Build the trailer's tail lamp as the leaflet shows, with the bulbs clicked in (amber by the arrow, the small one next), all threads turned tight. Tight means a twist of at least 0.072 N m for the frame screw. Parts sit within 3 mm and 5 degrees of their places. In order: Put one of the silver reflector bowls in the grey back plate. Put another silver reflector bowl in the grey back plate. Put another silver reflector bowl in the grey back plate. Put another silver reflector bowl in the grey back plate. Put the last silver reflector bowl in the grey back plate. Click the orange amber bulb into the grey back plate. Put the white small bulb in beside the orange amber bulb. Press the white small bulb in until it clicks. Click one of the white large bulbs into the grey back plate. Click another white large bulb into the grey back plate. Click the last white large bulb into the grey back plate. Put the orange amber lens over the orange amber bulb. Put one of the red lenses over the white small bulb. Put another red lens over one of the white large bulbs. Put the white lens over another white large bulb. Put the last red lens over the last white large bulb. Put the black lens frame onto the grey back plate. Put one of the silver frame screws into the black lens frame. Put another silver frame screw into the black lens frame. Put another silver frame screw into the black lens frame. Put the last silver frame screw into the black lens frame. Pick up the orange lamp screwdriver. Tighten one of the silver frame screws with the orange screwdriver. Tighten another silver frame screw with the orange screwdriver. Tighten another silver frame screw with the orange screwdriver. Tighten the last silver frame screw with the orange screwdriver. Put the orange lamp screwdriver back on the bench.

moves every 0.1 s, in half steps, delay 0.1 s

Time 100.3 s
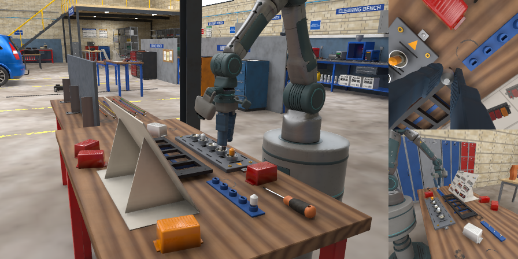C515 R521586513500600499445499417019e581459553

R487498643
R489498643
R488500641
R488502641
R488508639502500502500
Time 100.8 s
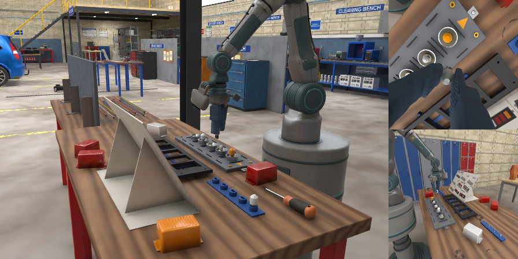C515 R518587545499600497445497417019e585456563

R489516634
R491534610
R496554572
R499562535
R500554512
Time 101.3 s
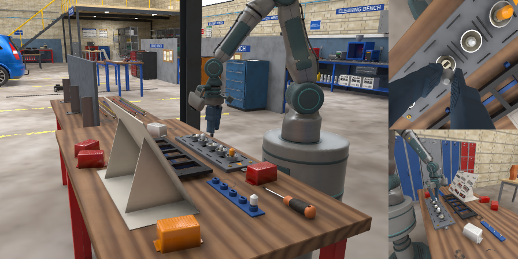C515 R516597571499600497445497417019e577458571

R502536502
R504516499
hold
hold
hold
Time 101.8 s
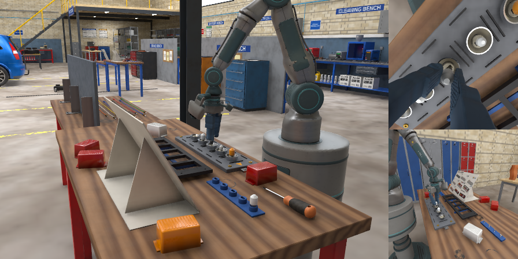C515 R516601572498600498445497417019e572460571

hold
hold
R504498497
hold
R504498497
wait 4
R504502499
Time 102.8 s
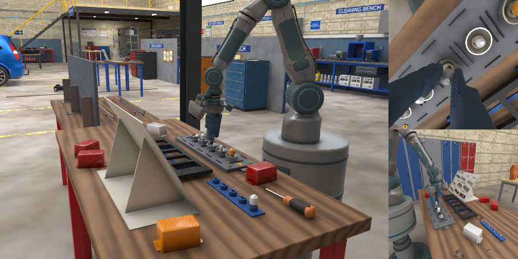C515 R516601571498600498445497417019e572460571

R504504499
R502508500
R502508500
R502508500
R504508499
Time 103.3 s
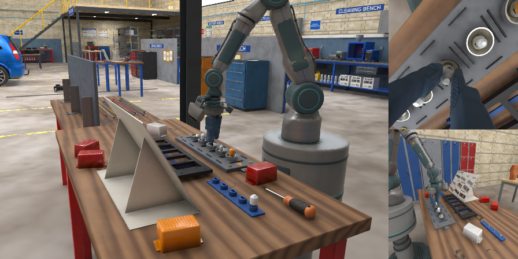C515 R516604571498600498445497417019e571461571

R502508500
R502508500
R502508500
R502508500
R502510500
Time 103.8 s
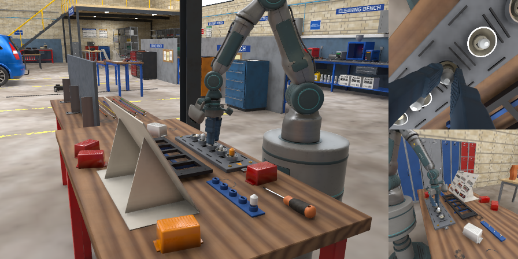C515 R516606571498600498445498417019e569461571

R502512500
hold
R502508500500500502500
R504504499
R504500499
R504496499
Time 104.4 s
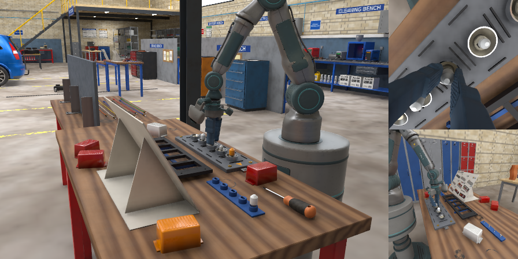C515 R516606571498600498445498417019e568461571

R504494499
hold
hold
R504498499
hold
hold
hold
R502498500
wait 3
R502498500500500500512
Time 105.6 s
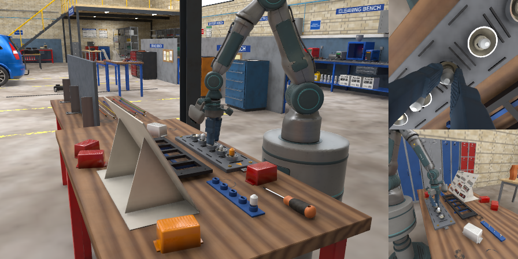C515 R516606571498600498445497417019e569461571

hold
hold
hold
R504492499
R504468497
